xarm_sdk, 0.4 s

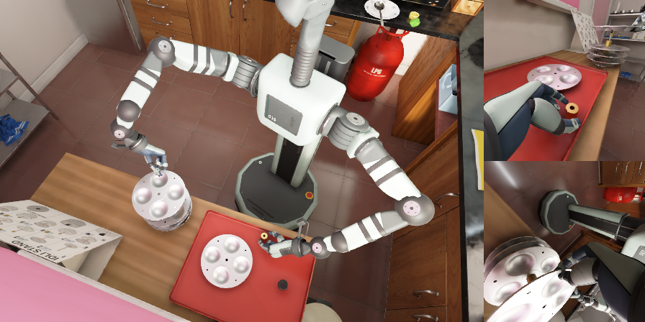R 532 -236 161, 48 60 -64, -85 14 -51, 0, tips 4 38 103, 17 35 102, 6 47 107, -8 36 47. L 444 182 27, -21 -74 -64, -96 26 1, 21, tips 13 -16 104, 13 -63 106, 5 -37 62, -8 -34 55. Base. Camera 707 274 1049, -39 -30 -87, -62 78 0
right.set_servo_cartesian([532.2, -235.6, 161.1, -141.3, 35.4, -74.6])
right.set_gripper_position(0)
right.move_thumb(4.2, 38.1, 102.5)
right.move_index(17.2, 35.5, 101.7)
right.move_middle(6.1, 47.2, 106.6)
right.move_ring(-8.3, 36.4, 46.6)
left.set_servo_cartesian([444.1, 182.2, 27.4, 179.4, -50.2, -104.7])
left.set_gripper_position(222)
left.move_thumb(12.6, -16.0, 104.3)
left.move_index(12.8, -62.7, 105.6)
left.move_middle(5.3, -36.7, 62.5)
left.move_ring(-8.3, -33.7, 55.1)
base.move(0.0, 0.0, 0.0)

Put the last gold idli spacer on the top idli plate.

right.set_servo_cartesian([532.4, -235.7, 155.0, -141.1, 35.8, -73.9])
right.move_thumb(26.9, 66.0, 85.8)
right.move_index(15.7, 25.4, 95.7)
right.move_middle(3.4, 22.5, 89.6)
right.move_ring(-8.3, 36.4, 46.7)
left.set_servo_cartesian([443.3, 179.8, 26.7, 179.4, -50.2, -104.7])
left.set_gripper_position(132)
left.move_thumb(12.6, -21.0, 104.3)
left.move_index(12.9, -54.7, 105.6)
left.move_middle(5.3, -37.3, 62.2)
left.move_ring(-8.3, -33.7, 55.0)
base.move(0.0, -0.1, 0.0)
